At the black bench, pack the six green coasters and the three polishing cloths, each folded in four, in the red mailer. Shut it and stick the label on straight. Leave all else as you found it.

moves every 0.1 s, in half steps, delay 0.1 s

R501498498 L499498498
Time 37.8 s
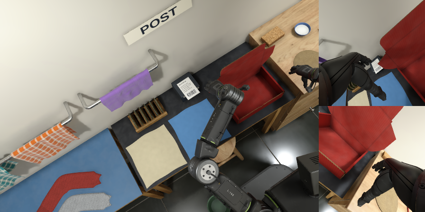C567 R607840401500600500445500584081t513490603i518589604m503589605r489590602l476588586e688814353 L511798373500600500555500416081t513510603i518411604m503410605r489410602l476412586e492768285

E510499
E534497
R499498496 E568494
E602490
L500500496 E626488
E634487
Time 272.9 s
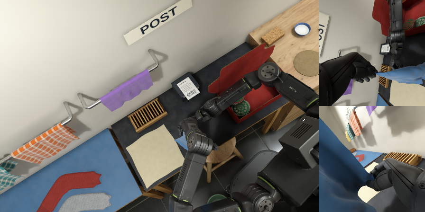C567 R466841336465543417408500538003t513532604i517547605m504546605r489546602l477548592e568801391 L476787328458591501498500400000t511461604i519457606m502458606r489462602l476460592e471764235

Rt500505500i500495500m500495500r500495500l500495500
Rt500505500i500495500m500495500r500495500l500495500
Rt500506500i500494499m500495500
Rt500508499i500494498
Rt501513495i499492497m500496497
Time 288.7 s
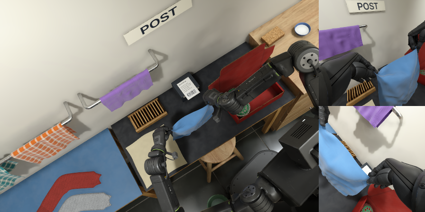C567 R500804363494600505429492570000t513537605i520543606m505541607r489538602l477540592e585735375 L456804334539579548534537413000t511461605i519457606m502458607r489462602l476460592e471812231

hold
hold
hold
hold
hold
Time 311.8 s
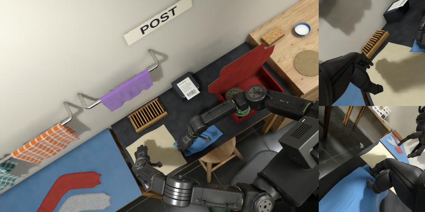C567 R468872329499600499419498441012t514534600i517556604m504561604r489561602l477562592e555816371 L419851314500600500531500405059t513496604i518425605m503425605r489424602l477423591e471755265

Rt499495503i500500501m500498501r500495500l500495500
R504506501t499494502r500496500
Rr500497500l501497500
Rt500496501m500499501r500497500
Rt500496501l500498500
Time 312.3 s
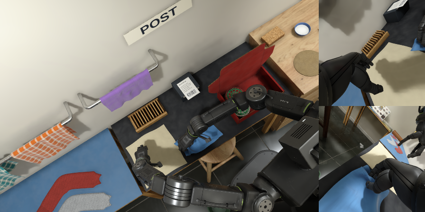C567 R468872329498600498419498441014t513529603i517554604m504557604r489552602l477554592e555816371 L419850314500600500531500405059t513496604i518425605m503425605r489424602l477423591e471755265

Rt500496501i500502501r500501500l500501500
Rt499496502i500501501m500499501r500504500l500503500
R504506501t500500501m500500501r500500499l500501500
Rt501508498i500497500m500498500r500498500l500498500
Rt501513496i500494498m500496499r500497500l500497500
Rt501512496i500494498m500495499r500498500
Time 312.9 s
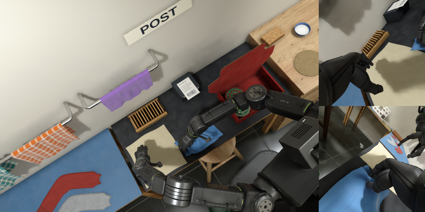C567 R468872329498600499419498441010t514532603i517552605m504556605r489552602l477554592e555816371 L419850314500600500531500405059t513496604i518425605m503425605r489424602l477423591e471755265

Rt501513495i500492498m500495499r500498500l500498500
Ri500493498
Rt501511495m500496499r500498500l500498500
Ri500492497m500496499
Rt501511495
Rm500496499r500499500l500499500
Ri499491497
Rm500495499l500499500
Rr500499500
Rt501512495
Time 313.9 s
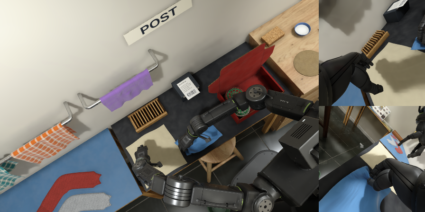C567 R468872329498600499419498441000t514538601i517550604m503551604r489548602l477549592e555816371 L419850314500600500531500405059t513496604i518425605m503425605r489424602l477423591e471755265

Rl500499500
hold
Ri500490497
R503500500500500500500t501514493i500489496m500495498r500499500
Rt502516492i500488496m500494498
R504502501
hold
R506500500t501517491i499487495m501494498r500499500l500499500
R504496498
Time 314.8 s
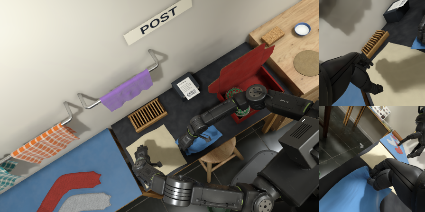C567 R468872329498600498419498441000t514538602i518550605m503550604r489546602l477548592e555816371 L419850315500600500531500405059t513496604i518425605m503425605r489424602l477423591e471755265

R503492500
R504486501
R504478501m500494498
R509472502
R510466504t502517491l500499500
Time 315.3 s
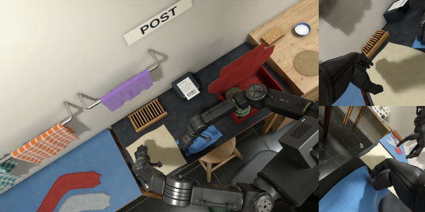C567 R468869329499600499419498441000t514538602i517550605m504550605r489546602l477547592e555815372 L419850315500600500531500405059t513496604i518425605m503425605r489424602l477423591e471755265

R510462506i500486495
R513460506r500499500
R513460506
R515464507t502517491
R512476505
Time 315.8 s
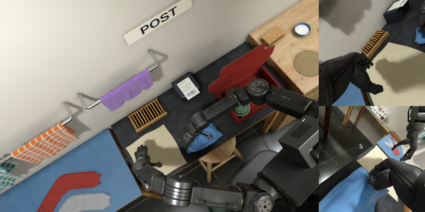C567 R470861330498600499419498441000t514539601i518550605m503549604r489545602l477547592e556811376 L419850315500600500531500405059t513496604i518425605m503425605r489424602l477423591e471755265

hold
Rm500494497
hold
hold
Ri499485494m501495498
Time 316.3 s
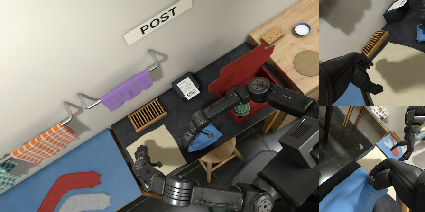C567 R471859331499600499419498441000t514539601i518550605m503548604r489545602l477547592e557810377 L419850314500600500531500405059t513496604i518425605m503425605r489424602l477423591e471755265

hold
hold
Rm500495498
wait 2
Rl500499500
R504494501
R510484506
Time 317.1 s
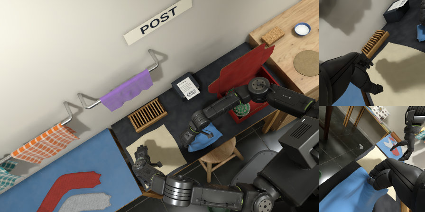C567 R471859331499600499419498441000t514539601i517550605m504548604r489545602l477546592e557810377 L419850314500600500531500405059t513496604i518425605m503425605r489424602l477423591e471755265

R516472512
R524460515
R528452519e516470530
R531446522501502498500
R533442523
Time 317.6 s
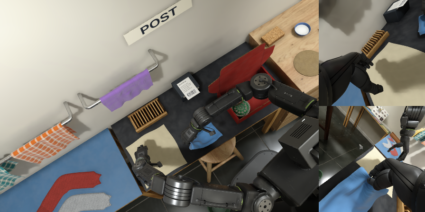C567 R474853333498600499419498441000t514539601i517550605m504548604r489545602l477546592e560807382 L419850315500600500531500405059t513496604i518425605m503425605r489424602l477423591e471755265

R534440524
R536442526
R537442527
R536444529500502500500t502517491
R538442530
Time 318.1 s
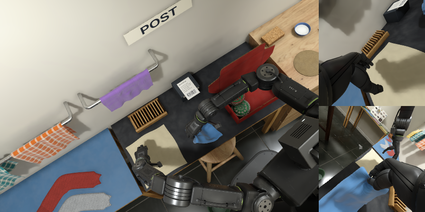C567 R481841338499600499419499442000t514539601i517550605m504548604r489545602l477546592e565800389 L419850315500600500531500405059t513496604i518425605m503425605r489424602l477423591e471755265

R538444530
R538444530
R538446530500502497500
R538444530
R538442530e529468522
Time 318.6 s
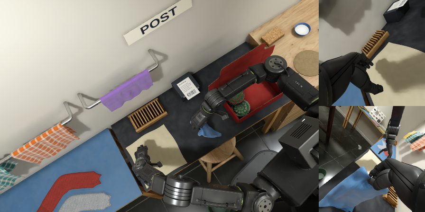C567 R489829345499600499418498443000t514539601i517550605m504548604r489545602l477546592e573794395 L419850315500600500531500405059t513496604i518425605m503425605r489424602l477423591e471755265

R538440530500502500500e533468520
R538440530e534466519
R538444530e531470516
R539448531501502498500e535478517
R541452533
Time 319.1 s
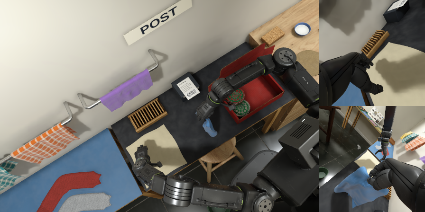C567 R497817351499600499417499444000t514539601i517550605m504548604r489545602l477546592e580788400 L419851314500600500531500405059t513496604i518425605m503425605r489424602l477423591e471756265

R545460534
R548466536
R551470539500502500500
R554474542
R556476543501502498500e557490517
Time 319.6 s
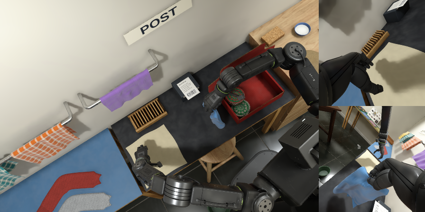C567 R506808359499600500417499445000t514539601i517550605m504548604r489545602l477546592e589785404 L419851314500600500531500405059t513496604i518425605m503425605r489424602l477423591e471755265

R557478544500502497500e563476515
R558482543e563476512
R558486543500502497500e566488512
R558490543500502500500e563498510
R557494544
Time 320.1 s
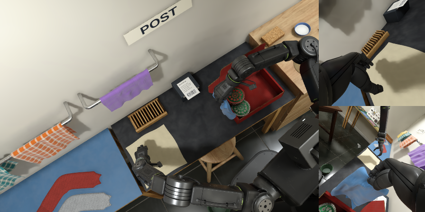C567 R518804368500600500416500446000t514539601i517550605m504548604r489545602l477546592e603781407 L419850314500600500531500405059t513496604i518425605m503425605r489424602l477423591e471755265

R557498544501502498500
R558500543
R558502543501502498500e565500501
R558502543e568496498
R558504543500502500500e565498495
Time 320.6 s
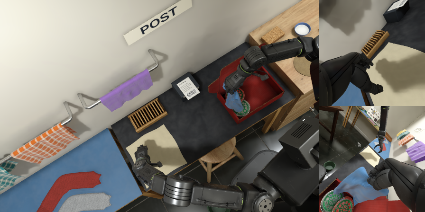C567 R530804378500600500415500447000t514539601i517550605m504548604r489545602l477546592e617783408 L419850315500600500531500405059t513496604i518425605m503425605r489424602l477423591e471755265

R558504543e561506494
R558506540500502497500e559508493
R558510540
R557516538
R552518535
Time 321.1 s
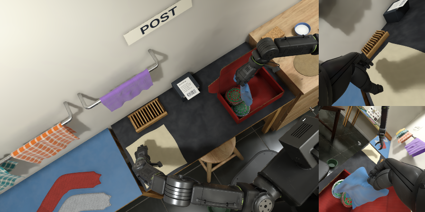C567 R542805387500600500414500449000t514539601i517550605m504548604r489545602l477546592e632783406 L419850315500600500531500405059t513496604i518425605m503425605r489424602l477423591e471755265

R545516528500500500500
R537514521
R527510515
R516504509
hold
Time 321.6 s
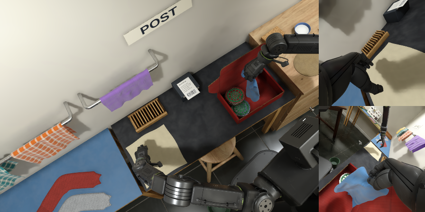C567 R551809393500600500414500449000t514539601i517550605m504548604r489545602l477546592e641786404 L419850315500600500531500405059t513496604i518425605m503425605r489424602l477423591e471755265

R503500500
hold
hold
hold
hold
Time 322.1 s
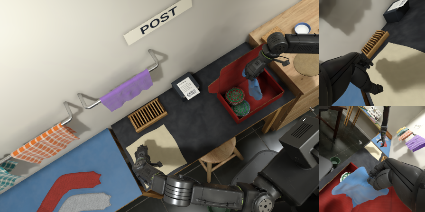C567 R552809394500600500414500449000t514539601i517550605m504548604r489545602l477546592e642786404 L419850315500600500531500405059t513496604i518425605m503425605r489424602l477423591e471755265

hold
R500498497
hold
hold
hold
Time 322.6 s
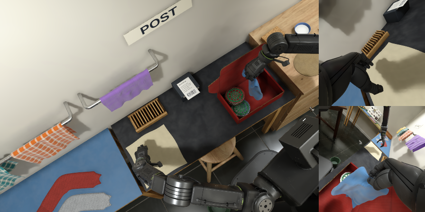C567 R552809393500600500414500449000t514539601i517550605m504548604r489545602l477546592e641786404 L419850315500600500531500405059t513496604i518425605m503425605r489424602l477423591e471755265

hold
hold
hold
hold
hold
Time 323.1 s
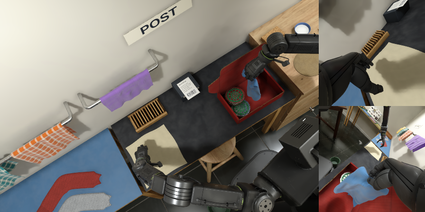C567 R552809393500600500414500449000t514539601i517550605m504548604r489545602l477546592e641786404 L419850315500600500531500405059t513496604i518425605m503425605r489424602l477423591e471755265

hold
hold
hold
hold
hold
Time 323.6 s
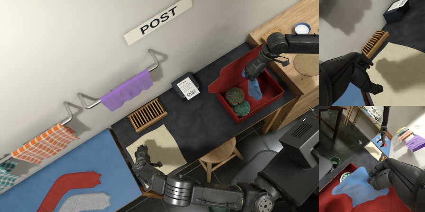C567 R552809393500600500414500449000t514539601i517550605m504548604r489545602l477546592e641786404 L419850315500600500531500405059t513496604i518425605m503425605r489424602l477423591e471755265

hold
hold
hold
hold
hold
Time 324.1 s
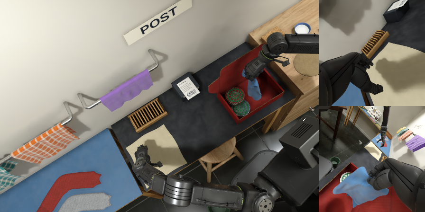C567 R552809393500600500414500449000t514539601i517550605m504548604r489545602l477546592e641786404 L419850315500600500531500405059t513496604i518425605m503425605r489424602l477423591e471755265

hold
hold
R497504495
R488508490
R480514483
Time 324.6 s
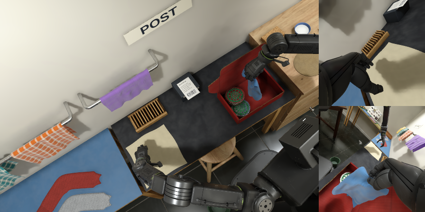C567 R551809393500600500414500449000t514539601i517550605m504548604r489545602l477546592e641786404 L419850315500600500531500405059t513496604i518425605m503425605r489424602l477423591e471755265

R476518482
R478522483
R483526486
R489534491
R495538493
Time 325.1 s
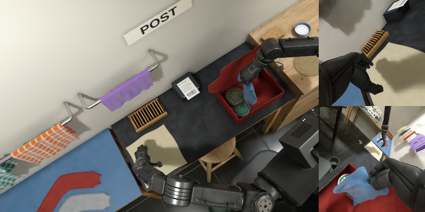C567 R547814390501600500414501449000t514539601i517550605m504548604r489545602l477546592e637787405 L419850315500600500531500405059t513496604i518425605m503425605r489424602l477423591e471755265

R504538501
R513534506
R524530512
R530528518
R531528519
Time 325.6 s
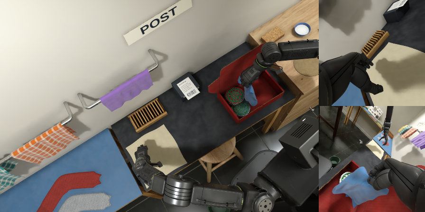C567 R548822391500600500414500449000t514539601i517550605m504548604r489545602l477546592e640790405 L419850315500600500531500405059t513496604i518425605m503425605r489424602l477423591e471755265

R530528518
R528528516501500498500
R527526515
R527528515
R527528515503500497500
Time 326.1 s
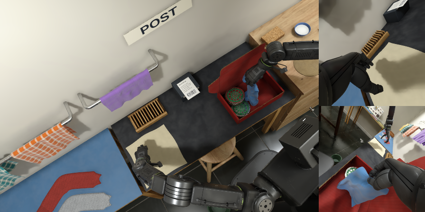C567 R554828395501600501414501449000t514539601i517550605m504548604r489545602l477546592e646792402 L419850315500600500531500405059t513496604i518425605m503425605r489424602l477423591e471755265

R527528515
R527530515503500497500
R525530514503500497500
R525530514
R525530514501500496500
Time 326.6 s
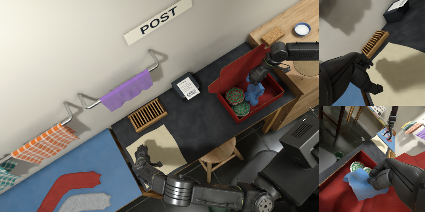C567 R560835399503600502414503449000t514539601i517550605m504548604r489545602l477546592e650793400 L419850315500600500531500405059t513496604i518425605m503425605r489424602l477423591e471755265

R525532514
R524532515503500497500
R522532514503500497500
R522530514503500497500
R524530512503500497500
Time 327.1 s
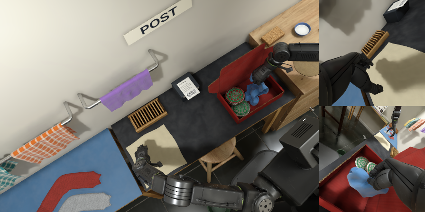C567 R565842402505600503414506449000t514539601i517550605m504548604r489545602l477546592e653794399 L419850315500600500531500405059t513496604i518425605m503425605r489424602l477423591e471755265

R524532512504500495500
R522532511
R518532510503500497500
R515528507503500497500
R512524505
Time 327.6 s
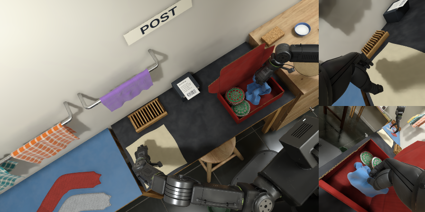C567 R569849405507600505414509449000t514539601i517550605m504548604r489545602l477546592e655795397 L419850315500600500531500405059t513496604i518425605m503425605r489424602l477423591e471755265

R509518502
R504510501501500498500
hold
hold
hold
R498486496499500502500
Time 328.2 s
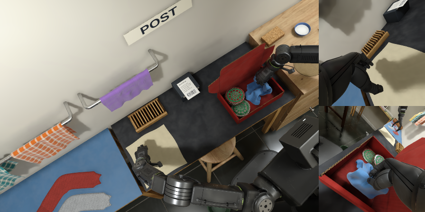C567 R571852406509599506415511449000t514539601i517550605m504548604r489545602l477546592e656796397 L419850315500600500531500405059t513496604i518425605m503425605r489424602l477423591e471755265

R492474493497500503500
R488458490
R482448487496498505500e493484508
R480442483496498505500e489486506
R478438483496500505500e488488508
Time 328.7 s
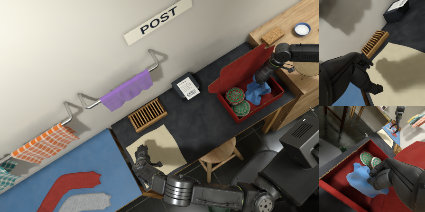C567 R569847405507600504415509449000t514539601i517550605m504548604r489545602l477546592e655795397 L419850315500600500531500405059t513496604i518425605m503425605r489424602l477423591e471755265

R477438480497500503500e486490509
R476436482499500504500
R476438479499500504500
R474438478496500505500
R474438478
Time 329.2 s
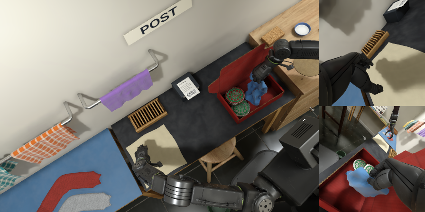C567 R563833401504600503415505448000t514539601i517550605m504548604r489545602l477546592e652792399 L419850315500600500531500405059t513496604i518425605m503425605r489424602l477423591e471755265

R474436478497500503500
R473436476497500503500
R473436474499500504500
R471442472499500504500
R471448469499500504500
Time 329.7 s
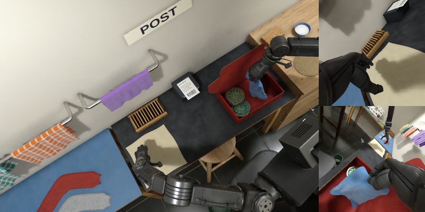C567 R557820396502600501414502448000t514539601i517550605m504548604r489545602l477546592e647789402 L419850315500600500531500405059t513496604i518425605m503425605r489424602l477423591e471755265

R466456466497500503500
R462462462
R457470458
R454476452e446480514
R453482451
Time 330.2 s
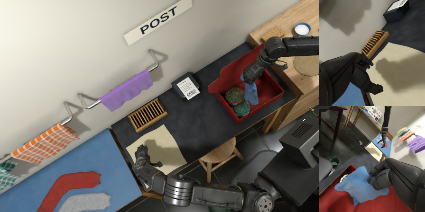C567 R549810389500600500414500448000t514539601i517550605m504548604r489545602l477546592e639787405 L419850315500600500531500405059t513496604i518425605m503425605r489424602l477423591e471755265

R451490450
R450496451
R451500452
R454504458
R459504462
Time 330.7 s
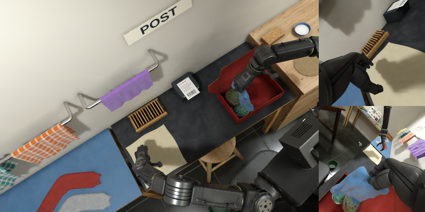C567 R538808379500600500414500448000t514539601i517550605m504548604r489545602l477546592e627783407 L419850315500600500531500405059t513496604i518425605m503425605r489424602l477423591e471755265

R468504470
R477502475
R488500484
hold
hold
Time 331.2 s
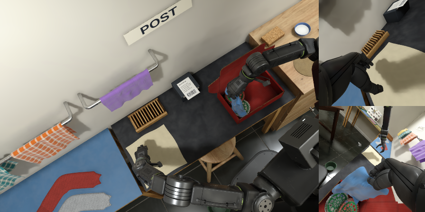C567 R531809372500600500414500448000t514539601i517550605m504548604r489545602l477546592e618783408 L419850315500600500531500405059t513496604i518425605m503425605r489424602l477423591e471755265

R503500500
hold
hold
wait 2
R494502495
R484506488500498500500
